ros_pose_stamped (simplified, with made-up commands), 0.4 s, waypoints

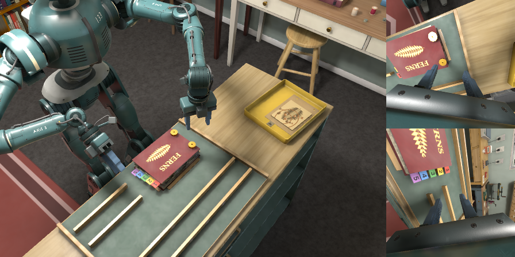R 484 -232 122, 79 0 -61, 61 0 79, 43. L 578 55 160, -1 0 -100, 52 85 0, 60. Base. Camera 1084 -568 1085, -42 49 -76, 76 64 0
right_pose: {position: {x: 0.4836, y: -0.2316, z: 0.1216}, orientation: {x: 0.634, y: 0.636, z: 0.312, w: 0.311}}
right_gripper: {position: 0.0430}
left_pose: {position: {x: 0.5777, y: 0.0553, z: 0.1603}, orientation: {x: -0.271, y: -0.963, z: 0.001, w: 0.004}}
left_gripper: {position: 0.0599}
base: {forward: 0.0000, left: 0.0000, turn_left: 0.000}

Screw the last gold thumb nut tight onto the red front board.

finished: true
